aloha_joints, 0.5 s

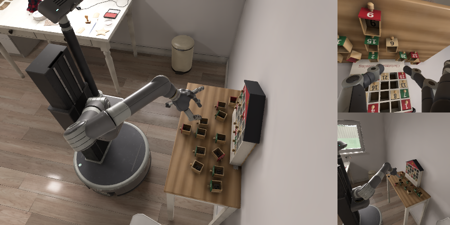R joints 73 56 115 120 -98 69 -52, 615 68 133, 66 19 -73, -15 98 11, 51, tips 0 -38 176, 30 125 157, 0 36 179, -30 125 157. Torso joints 464. Base. Camera 627 -616 1050, -14 56 -81, 97 24 -1
[1.282, 0.978, 2.009, 2.100, -1.716, 1.211, -0.903, 0.33, 0.000, -0.038, 0.176, 0.030, 0.125, 0.157, 0.000, 0.036, 0.179, -0.030, 0.125, 0.157, 0.464, 0.000, 0.000, 0.000]

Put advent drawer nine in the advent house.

[1.529, 1.132, 2.066, 2.373, -1.787, 1.159, -0.810, 0.34, 0.000, -0.039, 0.176, 0.030, 0.124, 0.157, 0.000, 0.035, 0.179, -0.030, 0.124, 0.157, 0.464, 0.000, 0.000, 0.000]
